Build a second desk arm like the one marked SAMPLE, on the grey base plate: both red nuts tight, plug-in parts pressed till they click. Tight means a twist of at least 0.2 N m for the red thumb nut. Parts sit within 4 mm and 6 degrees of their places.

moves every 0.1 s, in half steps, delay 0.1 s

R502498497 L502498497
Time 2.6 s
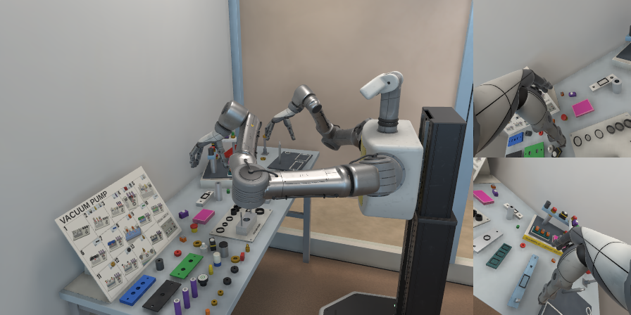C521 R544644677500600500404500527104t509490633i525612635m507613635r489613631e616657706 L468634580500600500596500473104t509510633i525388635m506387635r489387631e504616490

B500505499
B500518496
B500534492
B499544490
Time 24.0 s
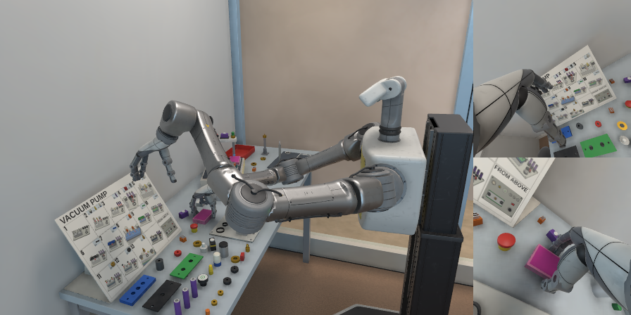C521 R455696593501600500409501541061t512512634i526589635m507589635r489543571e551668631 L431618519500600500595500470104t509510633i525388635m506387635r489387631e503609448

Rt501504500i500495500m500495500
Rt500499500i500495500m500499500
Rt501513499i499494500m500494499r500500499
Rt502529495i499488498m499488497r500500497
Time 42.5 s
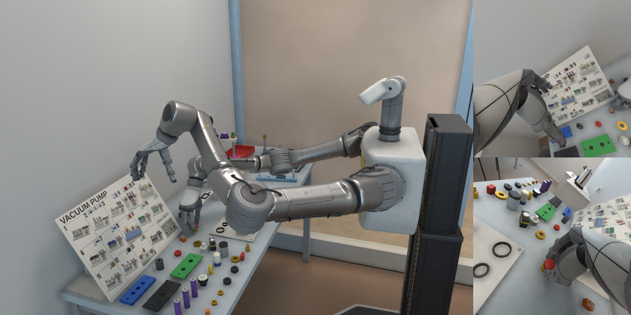C521 R448693569501600500463500407021t515531634i526568635m507568635r489543569e538650617 L431618519500600500595500470104t509510633i525388635m506387635r489387631e503609448

R503484502t502527491i498487496r500500497
R509472511500502500500t502527490r500500497
R524464536500512500500t502528489i498486495m500485493r500501497
R540464565500520500500t503529489r500501497
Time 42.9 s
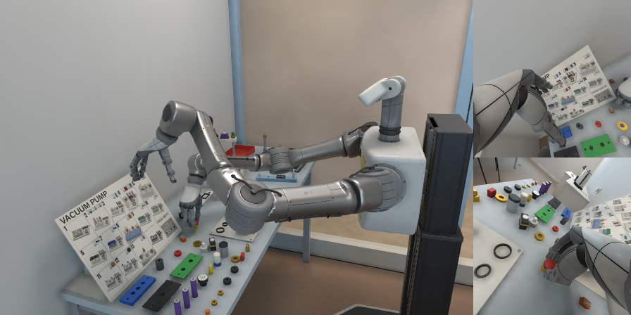C521 R449690571501600500461500408021t515531634i526568635m506568635r489544565e538650619 L431618519500600500595500470104t509510633i525388635m506387635r489387631e503609448

R552468587500526500500t503533487i497483494m500483492r500501497
R557470596498530499500t503536485i497482493m499481491
R559470597498530499500t504536485r500501498
R559470597498530499500t503536485
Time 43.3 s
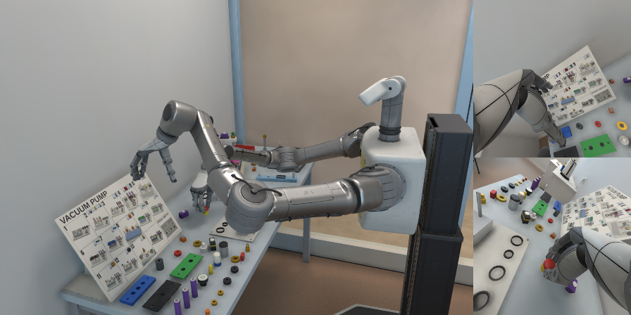C521 R459683588500600500444499417020t515531634i526568635m508568635r489545562e548657638 L431618519500600500595500470104t509510633i525388635m506387635r489387631e503609448

R558472599499530497500t503536485r500501499
R558472599499530497500t503536485r500501499
R558472599501530498500t503536485
R558470599501530498500t503536485
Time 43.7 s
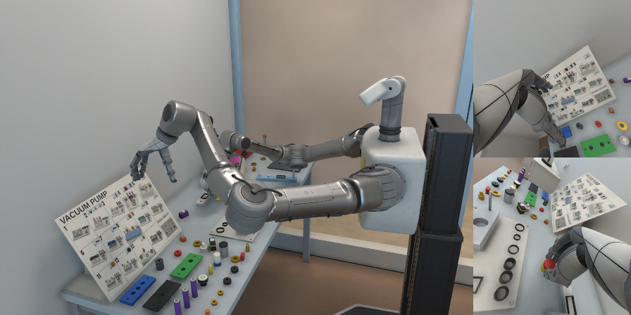C521 R471677608500600499427499431020t515531634i526567635m507568635r489546560e562661654 L431618519500600500595500470104t509510633i525388635m506387635r489387631e503609448

R560472600499530497500t503536485
R558472599498530499500t503536485
R559474597500530500500t503536485
R558476599501532498500t503536485
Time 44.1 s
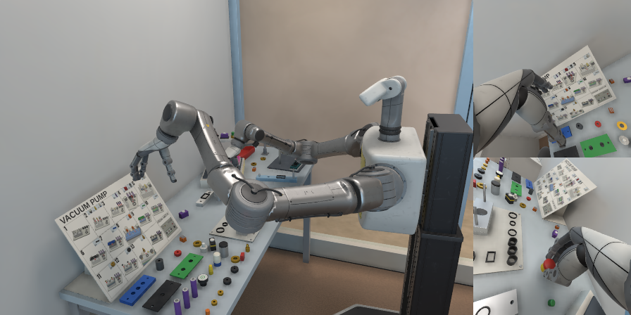C521 R483672629499600499414499449020t515531634i526567635m507568635r489546560e576661668 L431618519500600500595500470104t509510633i525388635m506387635r489387631e503609448

R560478600499532497500t503536485
R560478600499532497500t503536485
R560478600501532498500t503536485
R558480599501532498500t503536485
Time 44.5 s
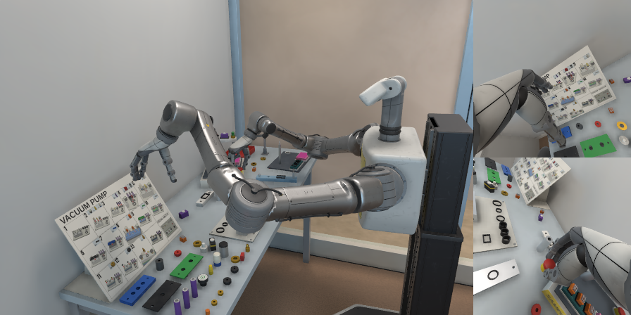C521 R495667649500600499405499470020t515531634i526567635m507568635r489546560e592659677 L431618519500600500595500470104t509510633i525388635m506387635r489387631e503609448

R559480597500532500500t503536485
R559478597500530500500t503536485
R559478597501530498500t503536485
R559480597501532498500t503536485
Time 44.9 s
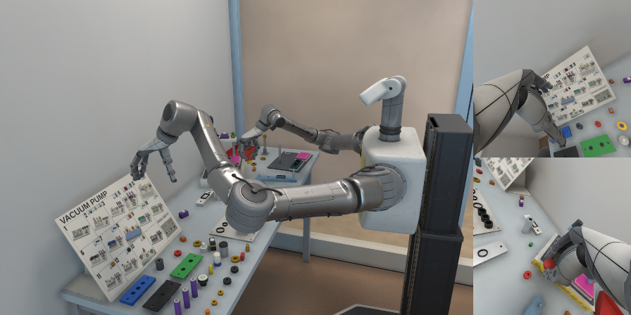C521 R508663670499600499400499492020t515531634i526567635m507568635r489546560e607656684 L431618519500600500595500470104t509510633i525388635m506387635r489387631e503609448

R559480597501532498500t503536485
R559480597501530498500t503536485
R557478596501530498500t503536485
R557478596500532500500t503536485
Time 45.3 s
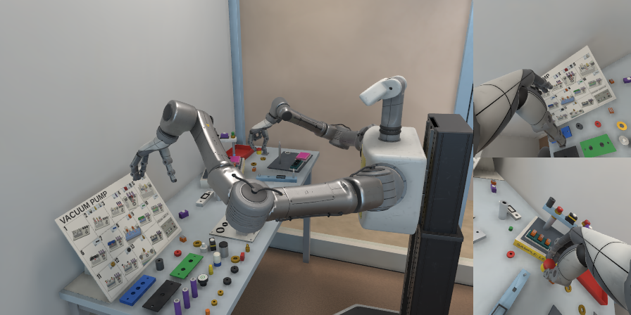C521 R520659691500600499401500515020t515531634i526567635m507568635r489546560e621651688 L431617519500600500595500470104t509510633i525388635m506387635r489387631e503609448

R559478597500532500500t503536485
R560480595501532498500t503536485
R559480594501530498500t503536485
R557482596503532499500t503536485
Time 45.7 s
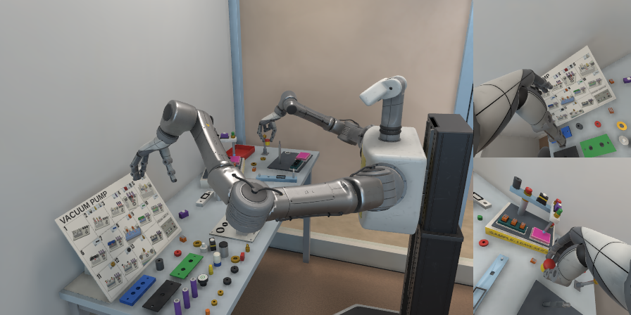C521 R532655711499600498407500537020t515531634i526567635m507568635r489546560e632646690 L431617519500600500595500470104t509510633i525388635m506387635r489387631e503609448

R557490596503536499500t503536485
R557504596501538498500t503536485
R557522593501532498500t503536485
R555538589501524498500t503536485
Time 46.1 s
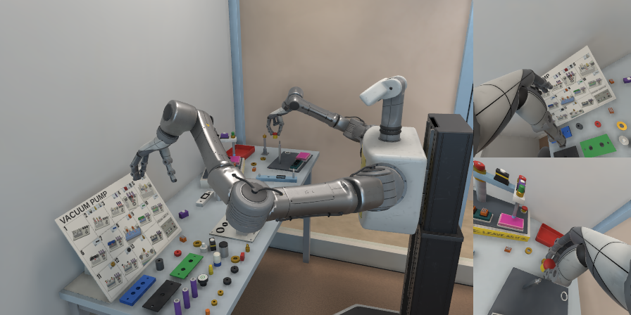C521 R544655732499600498419500559020t515531634i526567635m507568635r489546560e639643690 L431617519500600500595500470104t509510633i525388635m506387635r489387631e503609448

R551556581503522499500t503536485
R547568576503524499500t503536485
R546574574503524499500t503536485
R545574572503524499500t503536485
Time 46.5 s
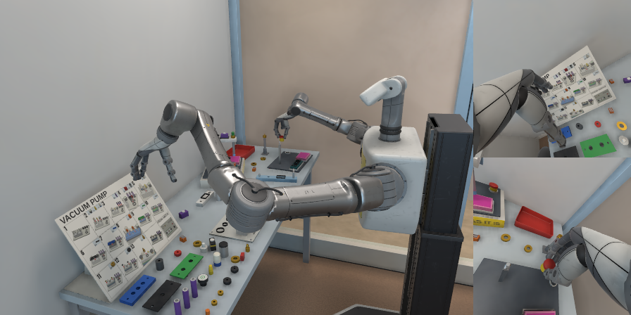C521 R554667749499600498430500572020t515531634i526567635m507568635r489546560e643647689 L431617519500600500595500470104t509510633i525388635m506387635r489387631e503609448

R542572569503522499500t503536485
R537566560503520499500t503536485
R528558544501516498500t503536485
R518546530501512498500t503536485
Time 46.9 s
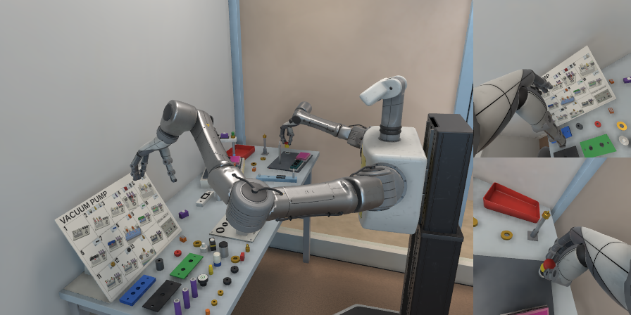C521 R563681763499600499442500581020t515531634i526567635m507568635r489546560e643652687 L431617519500600500595500470104t509510633i525388635m506387635r489387631e503609448

R510530514503506499500t503536485
R503520502t503536485
Rt503536485
R499502497t503536485
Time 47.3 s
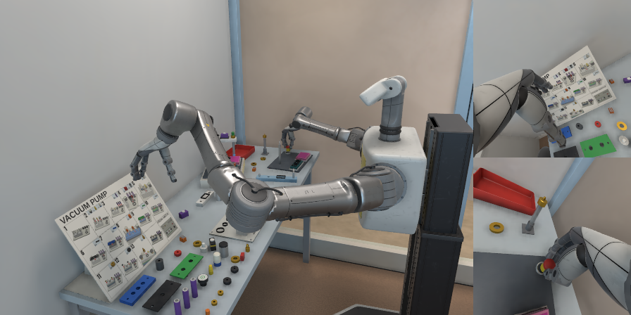C521 R564688767499600499445500584020t515531634i526567635m507568635r489546560e642655686 L431618519500600500595500470104t509510633i525388635m506387635r489387631e503609448

Rt503536485
Rt503535485
Rt503535485
Rt503535485
Rt503535485
Rt503535485
Rt503535485
Rt503535485
R501496496t503535485
R499496494t503535485
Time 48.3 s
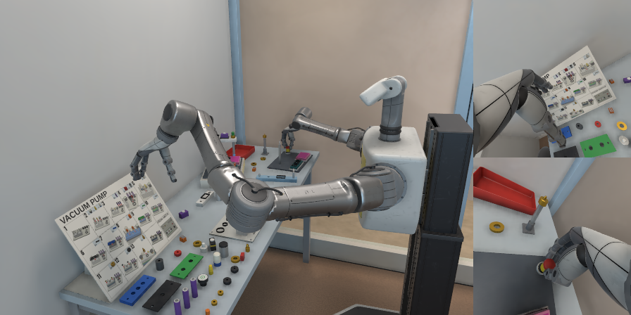C521 R564688767499600500445500583020t515531634i526567635m507568635r489546560e642656686 L431617519500600500595500470104t509510633i525388635m506387635r489387631e503609448

Rt503535485
Rt503535485
Rt503535485
Rt503535485
R502498497502500501500t503535485
R501500496504500501500t503535485
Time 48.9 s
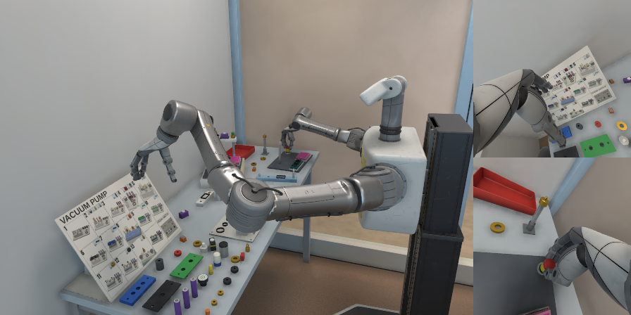C521 R564688766499600500445500583020t515531634i526567635m507568635r489546560e642656686 L431617519500600500595500470104t509510633i525388635m506387635r489387631e503609448

R499504497504500501500t503535485
R499506497t503535485
R499506497t503535485m498481490
R502506497t503535485
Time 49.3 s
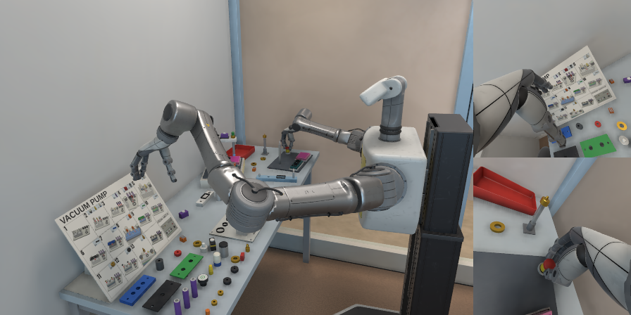C521 R564689766499600502445498583020t515531634i526567635m507568635r489546560e643657686 L431617519500600500595500470104t509510633i525388635m506387635r489387631e503609448

R502504497t503535485
Rt503535485m500481491
Rt503535485
Rt502535485
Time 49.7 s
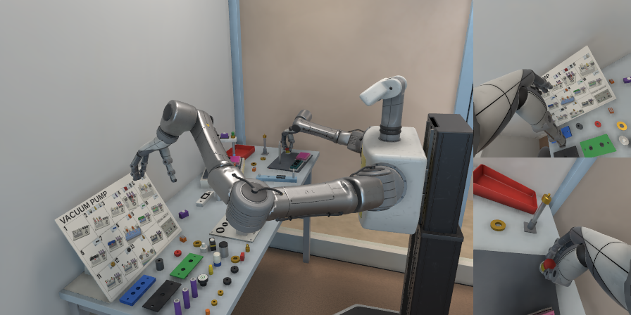C521 R564691766499600502445498583020t515531634i526567635m506568635r489546560e643658686 L431617519500600500595500470104t509510633i525388635m506387635r489387631e503609448

Rt502535485
R501500498t502535485
R501504498t502535485
R501508498t502535485
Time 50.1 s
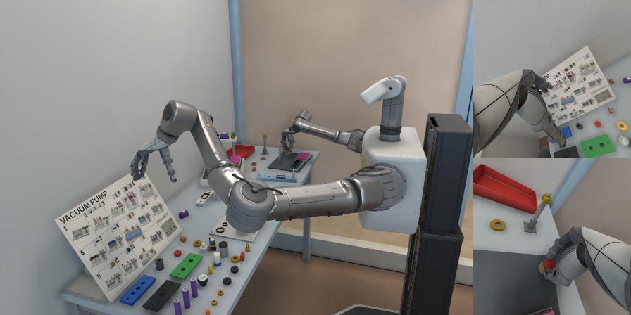C521 R564691766499600502445498583020t515531634i526567635m507568635r489546560e643658686 L431617519500600500595500470104t509510633i525388635m506387635r489387631e503609448

R501514498t502535485
R502518497t502535485
R502522497t502535485
R501524498500500500500t502535485
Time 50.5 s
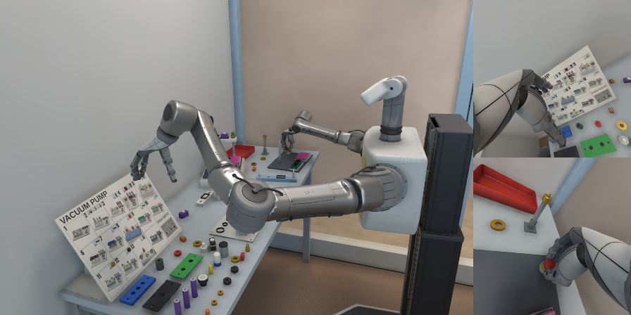C521 R564691766498600502445497583020t515531634i526567635m507568635r489546560e643658685 L431617519500600500595500470104t509510633i525388635m506387635r489387631e503609448

Rt502535486
R502518497t504536485i497484494m499482492
R502510497t504536485
R502504497t504536485
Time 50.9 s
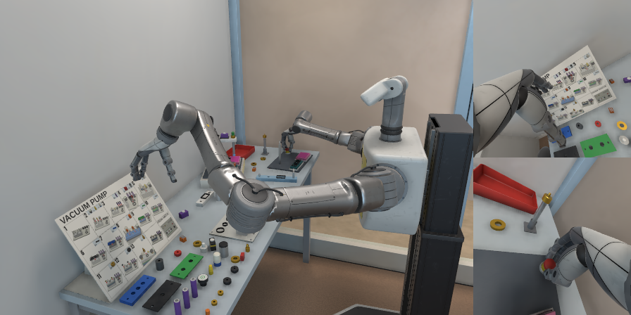C521 R563691766498600503445496583020t515531634i526567635m507568635r489546560e643659685 L431618519500600500595500470104t509510633i525388635m506387635r489387631e503609448

R502498497t504536485i497483494
R502494497t504536485
R502490497t504536485
R501488496t504536485
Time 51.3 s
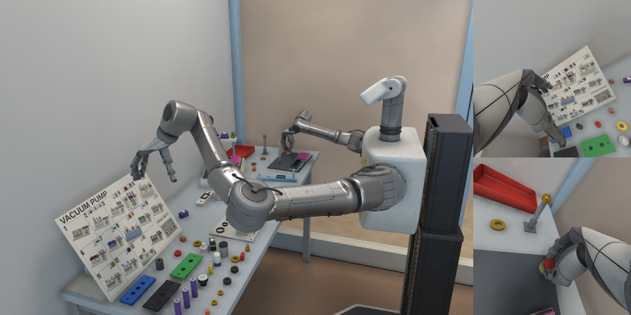C521 R564691766499600502445497583020t515531634i526568635m508568635r489546560e643658685 L431618519500600500595500470104t509510633i525388635m506387635r489387631e503609448

Rt504536485
Rt504536485
Rt504536485m498481491
Rt504536485
Rt502519494i498491497m499490496
Rt500499500i500499500m501500500
Ri500501500
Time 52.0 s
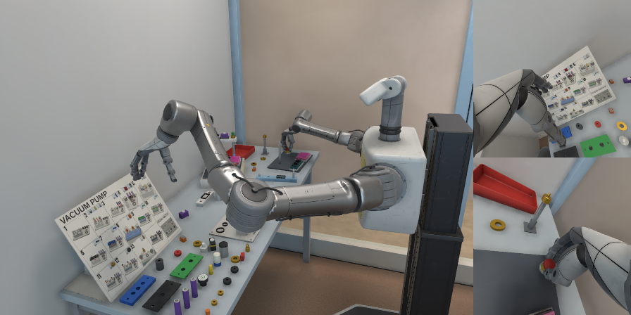C521 R564691766499600502445497583020t515531634i526568635m507568635r489546560e643658685 L431617519500600500595500470104t509510633i525388635m506387635r489387631e503609448

Rm501501500
R502494497t500500499i500501500
Rt500499500i500501500m500501500
Rt499496500i500505500m500505499r500500501
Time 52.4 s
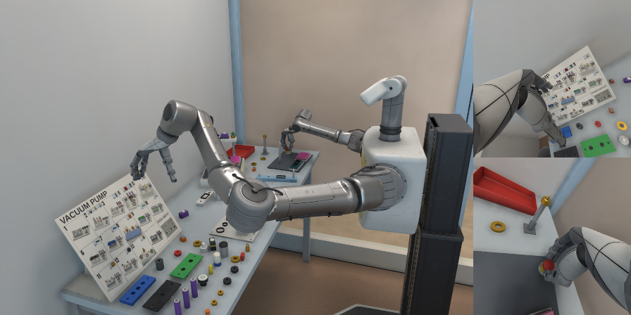C521 R563690766498600502445497583024t515530634i526569635m508571636r489546560e643658686 L431617519500600500595500470104t509510633i525388635m506387635r489387631e503609448

Rt499493501i500508500m499509499r500498505
Rm499507499r500497507
Rt499497500m499503500r500497507
Rr500499506
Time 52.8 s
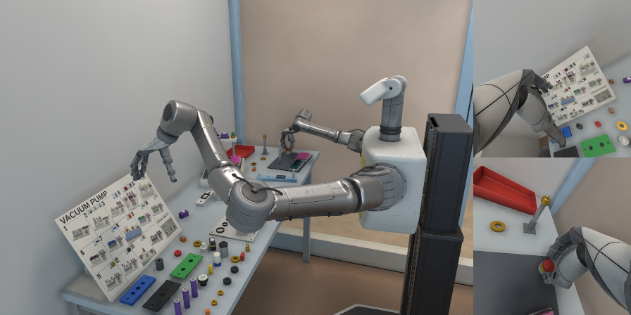C521 R563690766498600502445497583037t514524634i526576635m507578635r489544564e643658686 L431618519500600500595500470104t509510633i525388635m506387635r489387631e503609448

Rr500500504
R501492498
R501480498
R495462487500496500500r500500501
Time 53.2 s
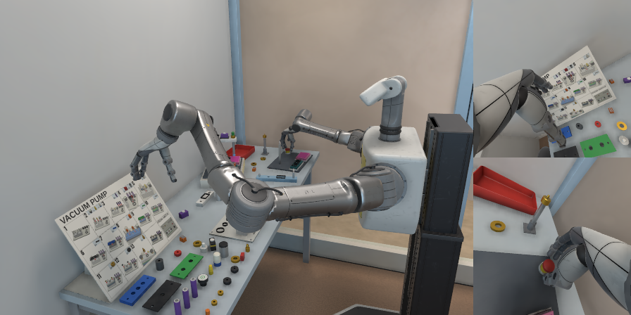C521 R563690766498600502445497583038t514523634i526577635m507578635r489543571e643657686 L431617519500600500595500470104t509510633i525388635m506387635r489387631e503609448

R483446469500486500500
R470436452501476498500
R459432437500468500500
R451432427500464500500
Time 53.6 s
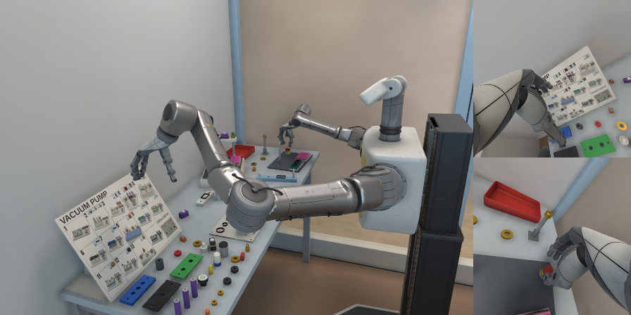C521 R560680761499600503438497578038t514523634i526578635m507578635r489543571e644654687 L431617519500600500595500470104t509510633i525388635m506387635r489387631e503609448

R449432423498462499500
R449432423498460499500
R449432423497460501500
R448438420497460501500
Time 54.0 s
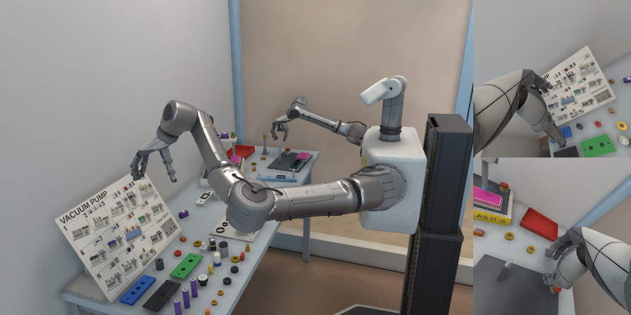C521 R549667746499600503419498559038t514523634i526578635m507578635r489543571e642648689 L431618519500600500595500470104t509510633i525388635m506387635r489387631e503609448

R447448419497460501500
R443466417499460502500
R443488417499458502500
R441504413498454499500
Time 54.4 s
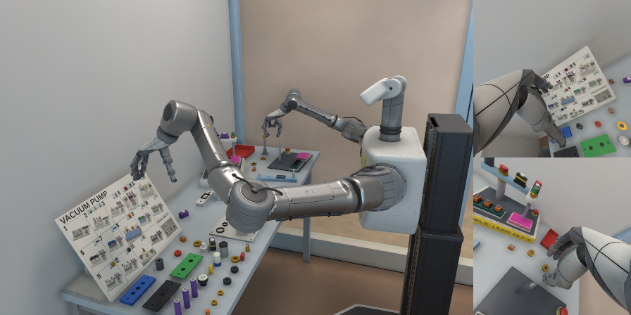C521 R538657730498600502406498534038t514523634i526578635m507578635r489543571e636644690 L431617519500600500595500470104t509510633i525388635m506387635r489387631e503609448

R439510409498452499500
R437510405499452502500
R437510405499454502500
R437512408500454500500
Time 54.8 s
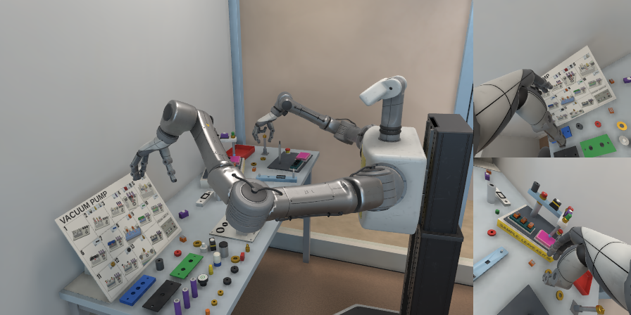C521 R525659711499600501400499501038t514523634i526578635m507578635r489543571e626646690 L431618519500600500595500470104t509510633i525388635m506387635r489387631e503609448

R436512407498452499500
R436512407497452501500
R437510408499454502500
R439512406500454500500
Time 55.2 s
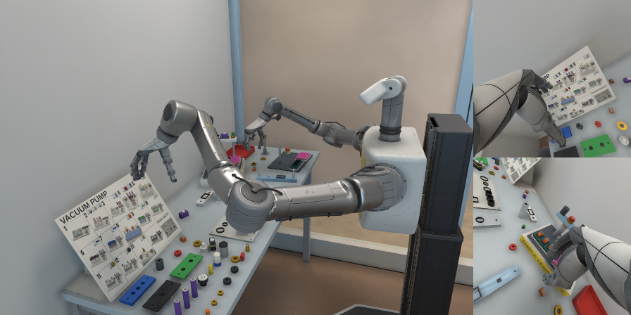C521 R511662692499600500406499467038t514523634i526578635m507578635r489543571e612648688 L431618519500600500595500470104t509510633i525388635m506387635r489387631e503609448

R439512406500454500500
R437512408500454500500
R439510409499454502500
R439510409499454502500
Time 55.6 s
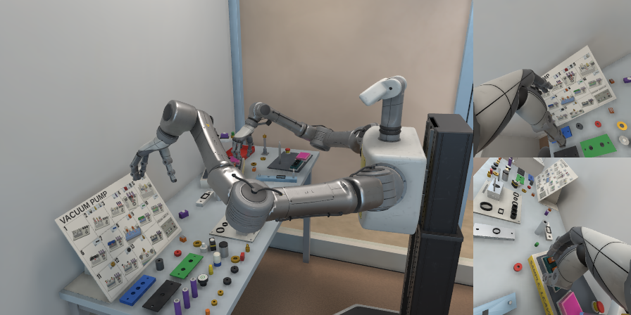C521 R498665673500600500422500438038t514523634i526578635m507578635r489543571e594650682 L431618519500600500595500470104t509510633i525388635m506387635r489387631e503609448

R437512408500454500500
R442510411500452500500
R450508421500448500500
R451510427500454500500
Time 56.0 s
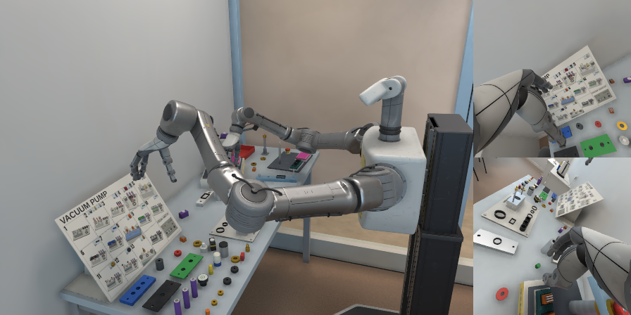C521 R484668655500600500448500415038t514523634i526578635m507578635r489543571e576649673 L431618519500600500595500470104t509510633i525388635m506387635r489387631e503609448

R449512426500466500500
R454512429500474500500
R463508440502478501500
R475506458502484501500
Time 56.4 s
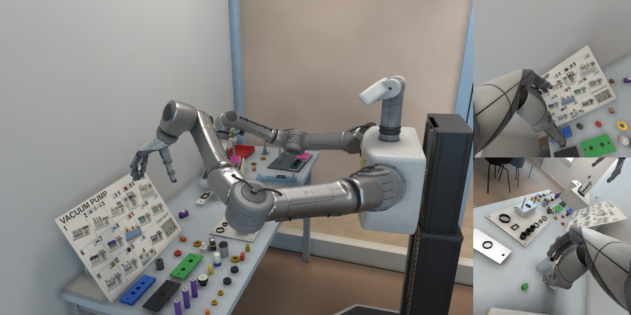C521 R474671640501600499473500404038t514523634i526578635m507578635r489543571e560645660 L431618519500600500595500470104t509510633i525388635m506387635r489387631e503609448

R486502475502490501500
R493500485499494502500
R497500493
R501500498500498500500
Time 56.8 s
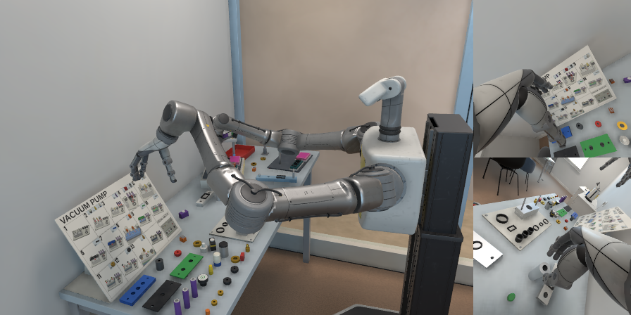C521 R469672633501600500482500402038t514523634i526578635m507578635r489543571e554643654 L431618519500600500595500470104t509510633i525388635m506387635r489387631e503609448

hold
R503498499
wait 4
R504498501
R506500502
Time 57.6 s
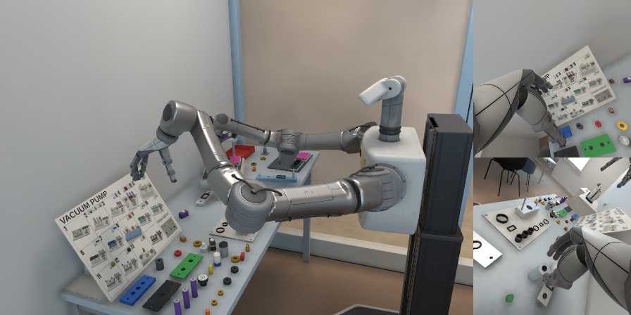C521 R469672633501600500483500401038t514523634i526578635m507578635r489543571e553642654 L431618519500600500595500470104t509510633i525388635m506387635r489387631e503609448

hold
hold
hold
R503508502501500503500t500498500i500503500m500502500
R505520503
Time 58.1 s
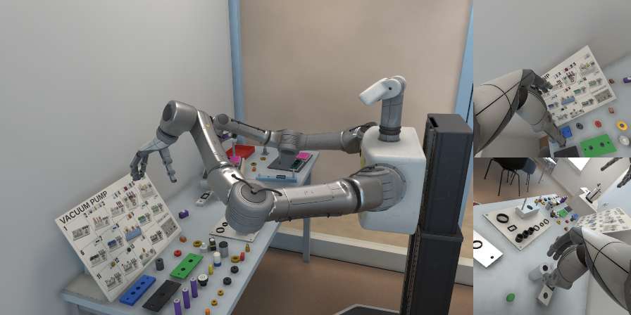C521 R469672633501600500483500401038t514523634i526578635m507578635r489543571e554643654 L431618519500600500595500470104t509510633i525388635m506387635r489387631e503609448

R505534503
R503540502t500499500
R502534501
R503520499
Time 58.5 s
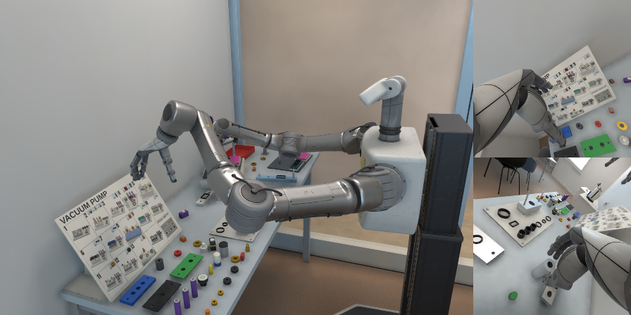C521 R469679634500600500483500401043t514522634i526580635m507580635r489543571e555646654 L431618519500600500595500470104t509510633i525388635m506387635r489387631e503609448

R503506499
hold
R503498499
hold
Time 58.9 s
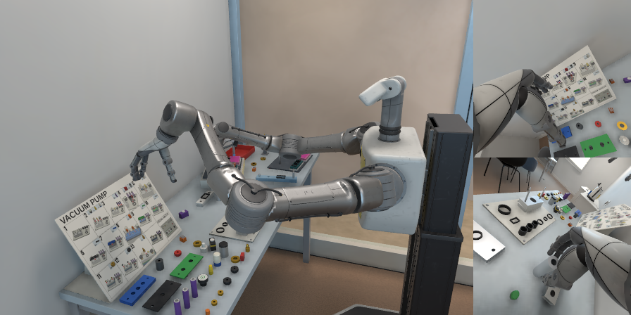C521 R469682634500600500483500401043t514521634i526580635m507580635r489543571e555648654 L431618519500600500595500470104t509510633i525388635m506387635r489387631e503609448

Rt500501500i500498500m500498500
Rt501504500i500495500m500495500
R504498501
Rt501504500i500495500m500495500
Rt500503500i500495500m500495500
Rt500503500i500495500m500495500
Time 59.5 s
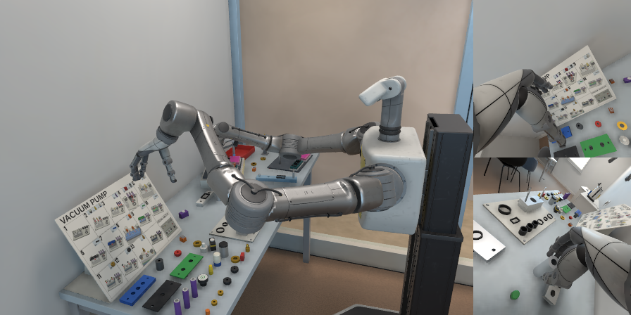C521 R470682634500600500483500401034t514525634i526575635m507575635r489543571e555648654 L431618519500600500595500470104t509510633i525388635m506387635r489387631e503609448

Rt500503500i500495500m500495500
Rt500503500i500495500m500495500
Rt501503500i500495500m500495500
Rt500499500i499494500m500500499
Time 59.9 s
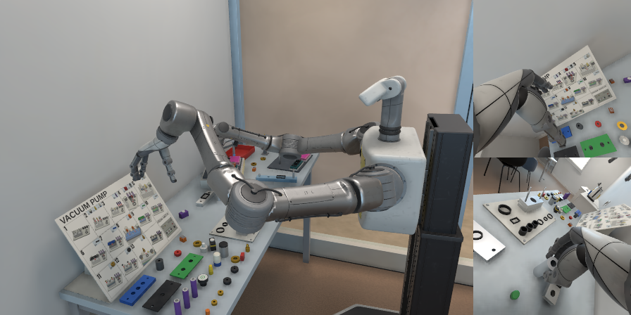C521 R470682634500600500483500401026t515528634i526570636m507570635r489543571e555648654 L431618519500600500595500470104t509510633i525388635m506387635r489387631e503609448

Ri499496500m500501500
Rt501507499i499498499m500496499r500500499
Rt501513497i499497498m500493498r500500497
Rt501509499i500498499m500496499
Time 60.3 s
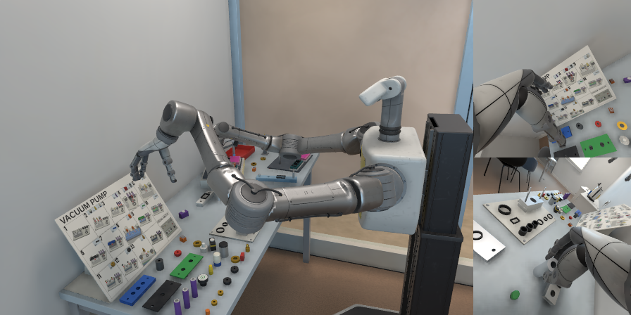C521 R470682634500600500483500401024t515527634i526566636m507569635r489543571e555648654 L431618519500600500595500470104t509510633i525388635m506387635r489387631e503609448

R503496499t501509498i500496499m499495498r500500497
R503486499t501510498r500500497
R507474505500502500500t501511497i499495498m499494497r500500497
R521458522500506500500t501512497i499494498m500493497r500500497
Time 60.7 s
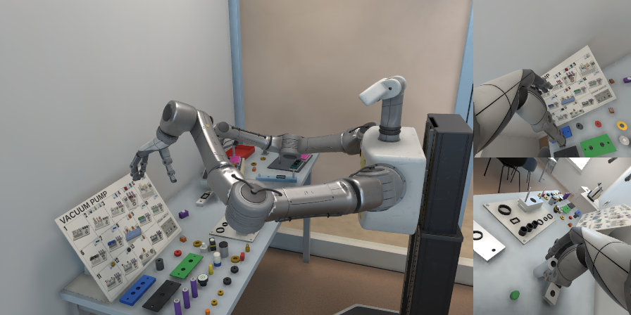C521 R469681634500600500483500401022t515529634i526566636m507568636r489543567e555648654 L431618519500600500595500470104t509510633i525388635m506387635r489387631e503609448

R539448542500510500500t501511498r500501497
R554446559500516500500t501513497m500492497r500501497
R563448571500518500500t501515496i498493498m500491497r500501497
R567450576500518500500t501516496
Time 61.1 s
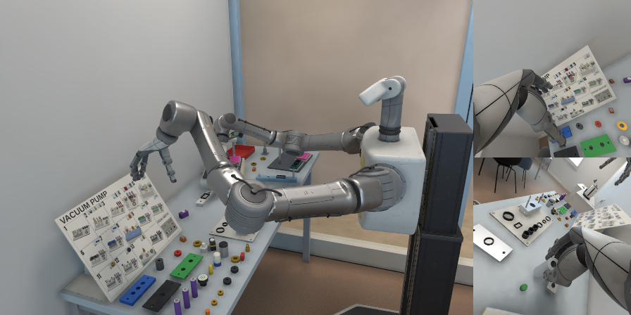C521 R476671641499600501476501403021t515529634i526565635m507568635r489544563e562646662 L431618519500600500595500470104t509510633i525388635m506387635r489387631e503609448

R566450577498518499500t501516496r500501498
R566452577498520499500t501516496
R567456578498520499500t501516496r500502499
R569464580498520499500t501516496
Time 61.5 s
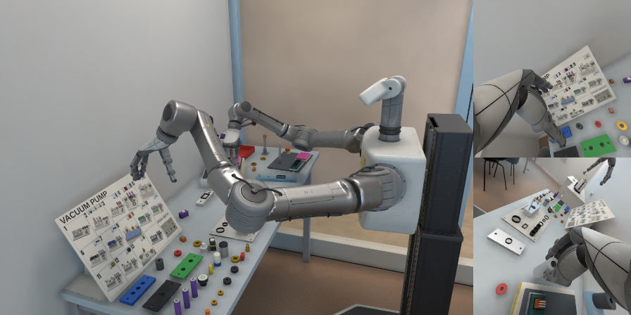C521 R489661657499600501463500407021t515530634i525565635m507568636r489545561e575645674 L431618519500600500595500470104t509510633i525388635m506387635r489387631e503609448

R571470581500520500500t501516496
R571472581500520500500t500516496
R571472581501520498500t500516496m499490496
R571472581499520497500t500516496e563476529
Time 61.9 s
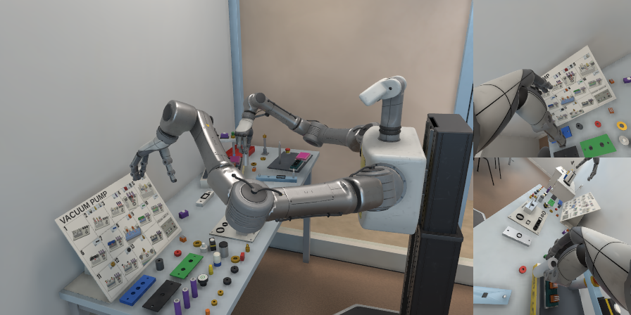C521 R504655674499600500449500414021t515530634i525565635m507568636r489547560e591643683 L431618519500600500595500470104t509510633i525388635m506387635r489387631e503609448

R572474579498520499500t500516496i499493498e567476527
R571474581500520500500t500516496
R571472581501520498500t500516496
R569472580501522498500t500516496
